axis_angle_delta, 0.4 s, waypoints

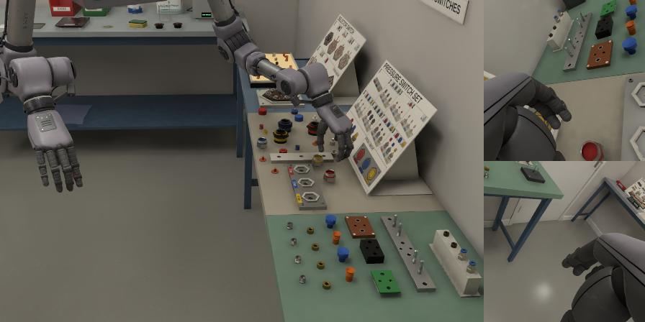R 350 -300 214, 0 0 -100, 100 0 0, 96, tips 15 -12 123, 26 105 124, 5 106 125, -16 106 122, -40 102 103. L 446 418 98, 0 0 -100, -99 -15 0, 53, tips 15 -13 125, 24 -81 126, 5 -80 125, -11 -40 66, -27 -38 60. Base. Camera 1361 -521 781, -72 49 -49, 56 83 1

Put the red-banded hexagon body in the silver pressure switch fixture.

right position: 0.0 0.0 0.0; rotation: -0.38 -0.07 0.92 0.1; thumb: 0.0 0.0 0.0; index: 0.0 0.0 0.0; middle: 0.0 0.0 0.0; ring: 0.0 0.0 0.0; little: 0.0 0.0 0.0
left position: 0.6 0.2 -2.4; rotation: 0.13 -0.03 0.99 2.8; gripper: 5.0; thumb: 0.0 -0.2 0.0; index: 0.0 0.2 0.0; middle: 0.0 0.2 0.0; ring: 0.0 0.0 0.1; little: 0.0 0.0 -0.1
base: 0.0 0.0 0.0
